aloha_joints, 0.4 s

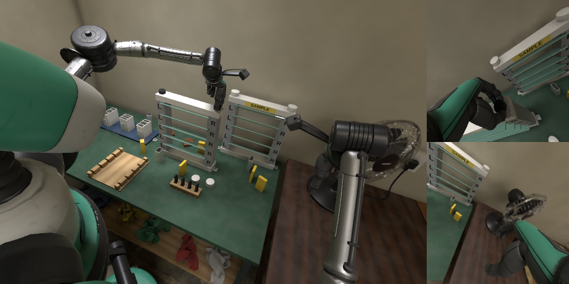R joints 75 31 -35 91 50 -97 18, 599 -174 361, 1 -2 -100, 96 27 0, 66, tips 15 6 125, 23 87 126, 6 87 126, -10 40 66, -21 39 60. L joints 131 42 -121 85 80 -79 81, 616 279 342, 0 -1 -100, -76 -65 1, 20, tips 16 -30 124, 24 -64 125, 6 -65 125, -10 -40 62, -21 -40 56. Torso joints 254. Base. Camera 159 -281 721, 50 61 -62, 82 -57 10
[2.292, 0.724, -2.104, 1.486, 1.388, -1.382, 1.419, 0.21, 0.016, -0.030, 0.124, 0.024, -0.064, 0.125, 0.006, -0.065, 0.125, -0.010, -0.040, 0.062, -0.021, -0.040, 0.056, 1.305, 0.549, -0.604, 1.593, 0.867, -1.695, 0.318, 0.68, 0.015, 0.006, 0.125, 0.023, 0.087, 0.126, 0.006, 0.087, 0.126, -0.010, 0.040, 0.066, -0.021, 0.039, 0.060, 0.254, 0.000, 0.000, 0.000]

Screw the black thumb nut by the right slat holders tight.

[2.223, 0.952, -1.976, 1.521, 1.596, -1.041, 0.479, 0.06, 0.015, -0.043, 0.120, 0.022, -0.055, 0.123, 0.006, -0.058, 0.122, -0.009, -0.041, 0.057, -0.021, -0.040, 0.053, 1.304, 0.551, -0.604, 1.595, 0.867, -1.695, 0.319, 0.68, 0.015, 0.007, 0.125, 0.024, 0.087, 0.126, 0.006, 0.087, 0.126, -0.010, 0.040, 0.065, -0.021, 0.039, 0.060, 0.254, 0.000, 0.000, 0.000]
